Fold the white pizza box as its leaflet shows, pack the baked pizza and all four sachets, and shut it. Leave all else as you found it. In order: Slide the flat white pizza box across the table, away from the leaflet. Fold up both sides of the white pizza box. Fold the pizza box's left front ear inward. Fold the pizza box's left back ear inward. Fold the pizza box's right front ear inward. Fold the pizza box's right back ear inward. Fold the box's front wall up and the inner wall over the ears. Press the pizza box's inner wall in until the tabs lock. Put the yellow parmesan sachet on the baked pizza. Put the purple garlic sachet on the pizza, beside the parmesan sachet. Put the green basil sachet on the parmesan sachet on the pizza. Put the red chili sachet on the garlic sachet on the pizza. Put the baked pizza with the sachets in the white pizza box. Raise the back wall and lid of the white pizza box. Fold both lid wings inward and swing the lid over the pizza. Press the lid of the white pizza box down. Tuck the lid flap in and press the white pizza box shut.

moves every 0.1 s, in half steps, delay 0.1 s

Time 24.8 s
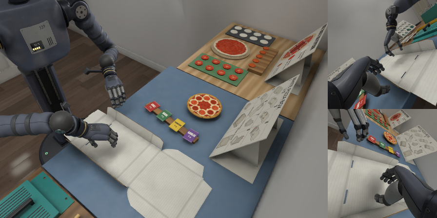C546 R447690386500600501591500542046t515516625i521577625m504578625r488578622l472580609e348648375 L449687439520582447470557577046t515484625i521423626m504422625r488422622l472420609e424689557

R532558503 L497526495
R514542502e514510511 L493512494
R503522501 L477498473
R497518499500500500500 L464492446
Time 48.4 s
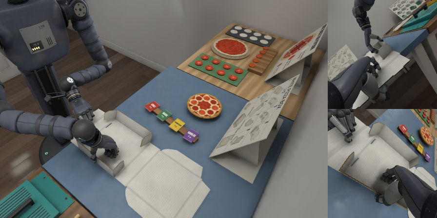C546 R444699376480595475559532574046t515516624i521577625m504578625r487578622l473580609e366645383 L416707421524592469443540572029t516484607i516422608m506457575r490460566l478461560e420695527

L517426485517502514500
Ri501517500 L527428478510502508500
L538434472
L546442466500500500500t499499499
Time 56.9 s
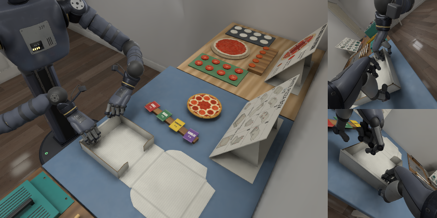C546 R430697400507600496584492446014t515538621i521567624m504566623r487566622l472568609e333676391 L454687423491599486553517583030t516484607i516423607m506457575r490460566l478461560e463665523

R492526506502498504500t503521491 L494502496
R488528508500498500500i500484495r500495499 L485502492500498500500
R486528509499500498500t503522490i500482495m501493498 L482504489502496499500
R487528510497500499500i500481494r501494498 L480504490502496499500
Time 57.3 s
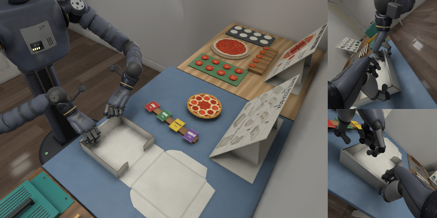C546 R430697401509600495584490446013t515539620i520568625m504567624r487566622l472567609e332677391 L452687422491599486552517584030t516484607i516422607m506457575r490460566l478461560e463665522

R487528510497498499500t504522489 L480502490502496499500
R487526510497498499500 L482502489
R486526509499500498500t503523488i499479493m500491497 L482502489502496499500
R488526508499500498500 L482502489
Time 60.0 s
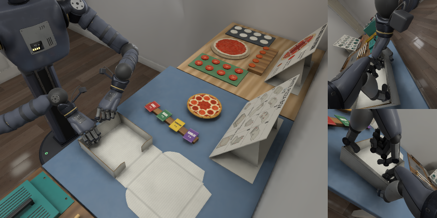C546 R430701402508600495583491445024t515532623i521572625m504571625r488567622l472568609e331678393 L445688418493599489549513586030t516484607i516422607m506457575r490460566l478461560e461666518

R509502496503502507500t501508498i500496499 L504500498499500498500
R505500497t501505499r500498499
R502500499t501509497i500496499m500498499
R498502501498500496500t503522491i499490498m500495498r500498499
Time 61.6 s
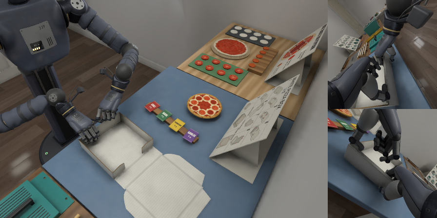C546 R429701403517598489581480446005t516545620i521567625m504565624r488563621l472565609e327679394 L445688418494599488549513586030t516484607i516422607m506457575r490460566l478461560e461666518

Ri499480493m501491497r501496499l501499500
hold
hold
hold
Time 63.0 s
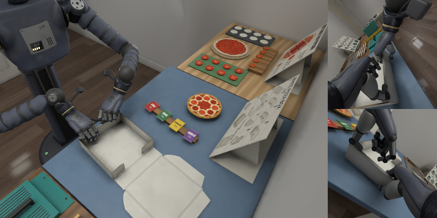C546 R428701403517598489581480446002t517547619i520566625m504564624r488562621l473564609e326679394 L447690418493599488553514584030t516484607i516422607m506457575r490460566l478461560e461666518

L503528501
L502534499
Ri499477492m501489496r500496499l500499500 L502536499t499502501
Lt498503501
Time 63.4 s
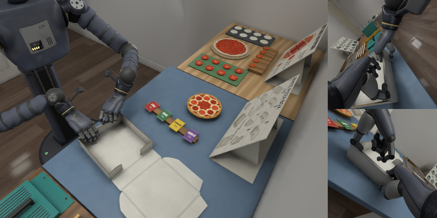C546 R428701404517598489581480446002t517548619i520566625m504563624r488561621l473563609e326679394 L448691418494599488554514583028t517482606i516422607m506457575r490460566l478461560e461666517

hold
Rt504527484r501495499l500499500 Lt498504501
hold
L502530499t498505501
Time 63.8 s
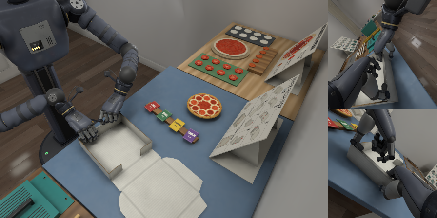C546 R428701404517598489581480446002t517547620i519565625m504563625r488561622l473562609e326679394 L448691418494599489554513583028t516482606i516422607m506457575r490460566l478461560e461666517

L502504495500504504500t498505502
R501498497 L502478495498508505500t498505502
R497500499498500501500 L509466500495500504500
R491500504498498501500 L512466512496488502500t500500499
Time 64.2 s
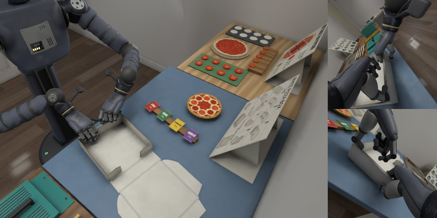C546 R428701403517598489582480446002t517547620i519566625m504563625r488560622l473561609e326679394 L448688417492599489556513582032t514487608i516422607m506457575r490460566l478461560e461665516

R486500509500498500500 L513472518498482501500t501497499
R485500507500498500500 L515480517500482500500
R488502503500496500500 L518484516501480502500
R489502505 L518486516501480502500
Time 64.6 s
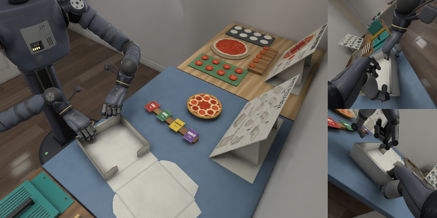C546 R426700404518598489583479448001t518548620i518566625m504562625r488559622l473561609e324679394 L452683420494599487545514588030t515484607i516422607m506457575r490460566l478461560e463664520

R487502506501498502500 L517484517500482500500t501500500
R487500506500498500500t502526484i502476491m500489495 L517482518500480500500
R489498505500496500500 L517482518500480500500
R489500505t501520489i501482494m500492497r500498499 L518484516500482500500
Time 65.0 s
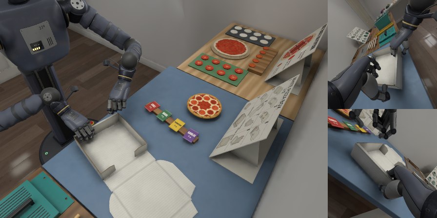C546 R423701405518598490584479449001t518547620i521566626m504562624r489558621l473561609e321679393 L456679424495599487531514594030t516484607i516422607m506457575r490460566l478461560e464663525

R493500503500498500500t499507497i499494498m500498499r500499500 L527486516496488500500
Rt499500500i499501500m501501500r500501500l500501500 L537486518494494501500
Rt499498500i499502500m501503500r500503500l500503500 L541488521492496502500
Rt499497500i499503500m500503500r500504500l500504500 L542488518492496502500
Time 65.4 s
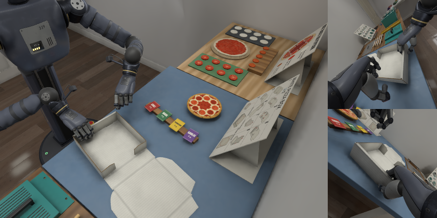C546 R422701406518598490584479451005t518546621i520568626m504564625r488560622l473562609e320679393 L462676428496598483523518596030t516484607i516422607m506457575r490460566l478461560e465662531

Rt499497500m500503500l500504500 L542488518492496502500
Ri499502500r500502500 L542486518492496502500
Ri499500500m500499500 L539486517490496502500
R500496500t499489502i500501500m500501500r500506500l500506500 L540488519490496502500
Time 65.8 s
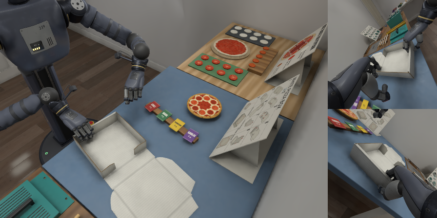C546 R422701406518598490584479451011t518543621i519571626m504567625r488563622l473566609e320679393 L471673431495597476520524595030t516484607i516422607m506457575r490460566l478461560e466661536

R500472500t498481503i501505499m500507500r500511500l500510500 L539488517492496502500
R500444500t498481503i502504499r499510500l500509500 L538488515492496502500
R500430500t499487502i501502500 L536488516494496501500
R500430500i501500500m500502500 L536488516494496501500
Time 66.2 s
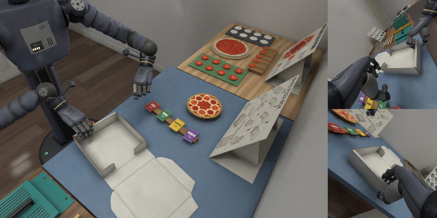C546 R422692406518598490584479451034t516525624i520574625m504573625r488574622l473576609e322677392 L480670435495595470516531594030t516484607i516422607m506457575r490460566l478461560e466660541

R502430499t500497500e536478479 L536488516492496502500
R500436500 L534490515492496502500
R500460500 L519494509
hold
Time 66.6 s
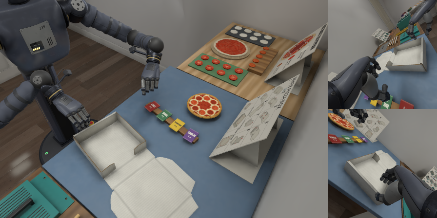C546 R422678406518598490584479451039t515520624i521574625m504574625r487575622l473576609e329673388 L487668438495593464513536592030t516484607i516422607m506457575r490460566l478461560e466660544

hold
hold
R500500500 L500500500
Li500500501
Lt500501504i500497506m500500504r500500501
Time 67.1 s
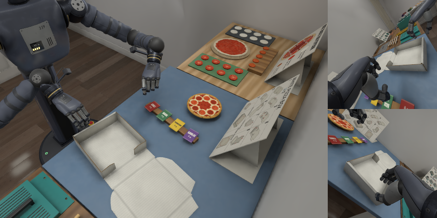C546 R422678406518598490584479451039t515520624i521574625m504574625r487575622l473576609e330673387 L488668438495593464513536592030t516484607i516422607m506457575r490460566l478461560e466659544

Lt502508512i500488514m500499520r500502512l501501504
Lt501518515i502479515m498471543r499493537l501500525
Lt497524511i504478509m498445544r496461553l497476545
Lt499518504i505487502m499448526r498435540l492441538
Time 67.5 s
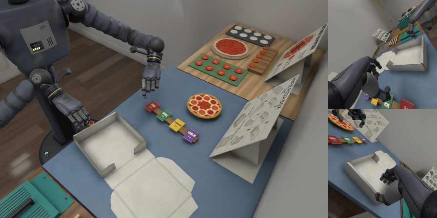C546 R422678406518598490584479451039t515520624i521574625m504574625r487575622l473576609e330673387 L488668438495593465513536592048t518493619i516408622m505453600r490462583l480464568e466659544

Lt499510500m500465506r499443515l492438515
Lt500504499i502500500m500484499r501476500
Lr500490498l500486494
Lm500497500l501495497 B501500501
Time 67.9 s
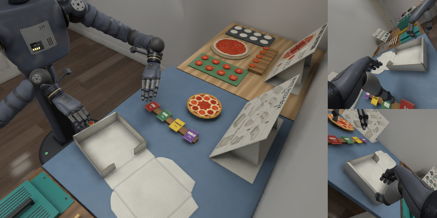C546 R422678406518598490584479451039t515520624i521574625m504574625r487575622l473576609e330673387 L488668438495593465513536592096t516512623i521398625m504397625r488398622l471400605e466659544

B505500508
Li500497499 B513500520
B523501535
R506502499 L507504501 B532501548
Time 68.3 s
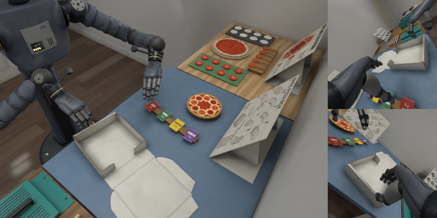C546 R426677407519598490586479453039t515520624i521574625m504574625r487575622l473576609e335673385 L490667440496593464511536593096t515512623i521397625m504393625r487393622l472396602e466659545

B539502558
R505502502 B544503566
B546503570
L502500504 B547503570
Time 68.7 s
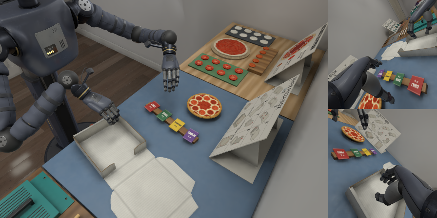C546 R455678412520598494593479469039t515520624i521574625m504574625r487575622l473576609e369673375 L513667457502593464495536593096t515512623i521395624m504393625r487393622l472396602e470659556

B546503569
B543503565
L498500501 B538502556
B531502545
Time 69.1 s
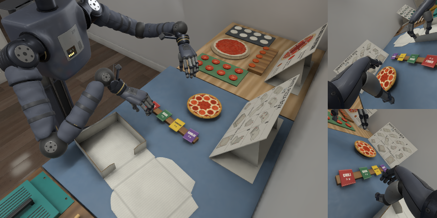C546 R488678425520598498597480489039t515520624i521574625m504574625r487575622l473576609e411673371 L535668481509593465475536590096t515512623i521395624m504393625r487393622l472396602e472659569

L495496498 B523501533
R495498498 B513501519
L496496495
R494496496
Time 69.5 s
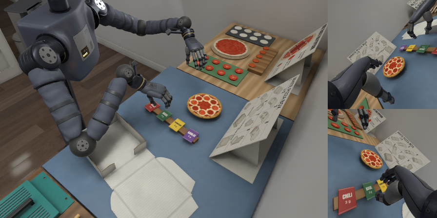C546 R504678435520598500598480499039t515520624i521574625m504574625r487575622l473576609e433673373 L544668495513593466466536587096t515512623i521395624m504393625r487393622l472396602e472659576

hold
R500500500 L500500500
hold
hold
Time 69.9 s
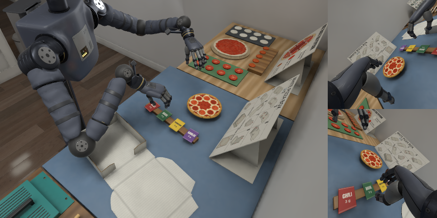C546 R503678434521598500598479499039t515520624i521574625m504574625r487575622l473576609e432673372 L544667495513593467466536587096t515512623i521395624m504393625r487393622l472396602e472659576

hold
hold
hold
hold
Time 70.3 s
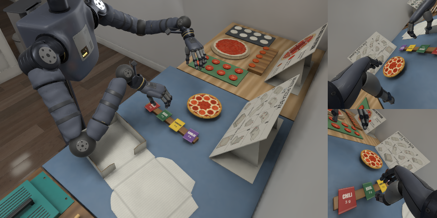C546 R503678434521598500598479499039t515520624i521574625m504574625r487575622l473576609e432673372 L544667495513593467466536587096t515512623i521395624m504393625r487393622l472396602e472659576

R513508494499486503500t500492500i500507500m500507500r500507500l500507500
R523514487496472506500t500484500i500515500m500516500r500515500l500514499
R527514481497468508500t500481500i500519500m500519500r500517500l500515498
R525514482497468508500i500513500r500513500
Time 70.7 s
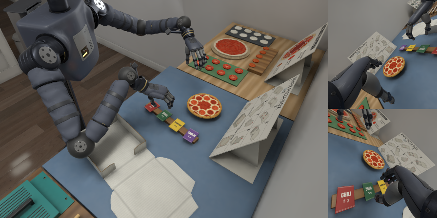C546 R505679433518598501598482510054t515513624i521581625m504581625r487582622l472584609e432671370 L544667495513593467466536587096t515512623i521395624m504393625r487393622l472396602e472659576

R526516484496468506500
R526516486496468506500l500503499
R526516484499468507500
R526514484499468507500
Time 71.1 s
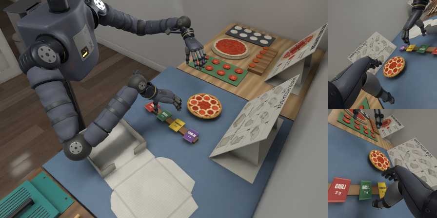C546 R511683430512599501593488534080t515499624i521594625m504594625r487595622l472594607e432666364 L544667495513593467466536587096t515512623i521395624m504393625r487393622l472396602e472659576

R526514484496468506500
R526514486496468506500
R526516486497468508500
R526516486497468508500
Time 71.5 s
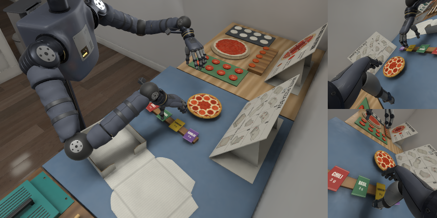C546 R516686426506600501583494556080t515499624i521594625m504594625r487595622l472596607e435661363 L544667495513593467466536587096t515512623i521395624m504393625r487393622l472396602e472659576

R526516486496468506500
R525514486498470505500
R514508491499482503500
hold
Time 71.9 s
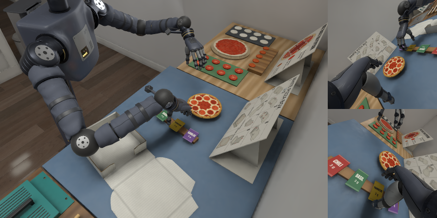C546 R522690423500600500567500574080t515499624i521594625m504594625r487595622l472596607e441658365 L544667495513593467466536587096t515512623i521395624m504393625r487393622l472396602e472659576

hold
R500498500500500500500
hold
hold
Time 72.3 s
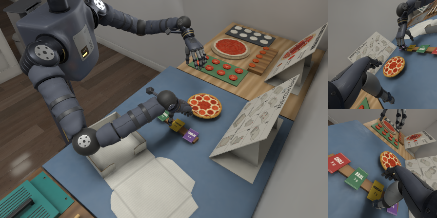C546 R522690423500600500565500576080t515499624i521594625m504594625r487595622l472596607e441658365 L544667495513593467466536587096t515512623i521395624m504393625r487393622l472396602e472659576

R498524492
R498546486
R499546489
R500532496
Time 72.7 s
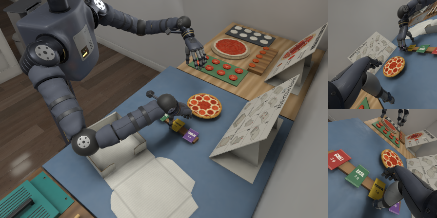C546 R522695421500600500565500576080t515499624i521594625m504594625r487595622l472596607e440660365 L544667495513593467466536587096t515512623i521395624m504393625r487393622l472396602e472659576

R500516500
hold
hold
Rt500506500i500496500m500496500r500497500l500497501
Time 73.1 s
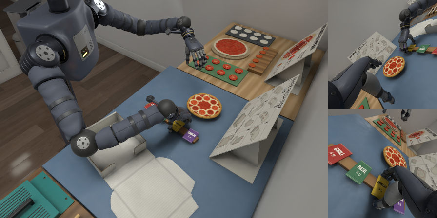C546 R523699421500600500565500576080t515499624i521594625m504594625r487595622l472596607e439661366 L544667495513593467466536587096t515512623i521395624m504393625r487393622l472396602e472659576

Rt500507500i500490500m500490500r500490500l500491502
R500500500t500506500i500495500m500495500l500492502
Rt500506500i500495500m500495500r500496500
Ri500499500m500499500r500496500l500497500
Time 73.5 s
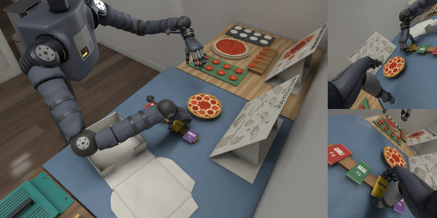C546 R523699421500600500565500576067t515505624i521587625m504587625r487586622l472587609e439661366 L544667495513593467466536587096t515512623i521395624m504393625r487393622l472396602e472659576

Rt500508500i500497500r500499500
Rt500512500i500495500m500498500
Ri500494500m500497500r500499500
Rt500513500i500493500m500495500l500498500
Ri500492500
hold
Ri500493500
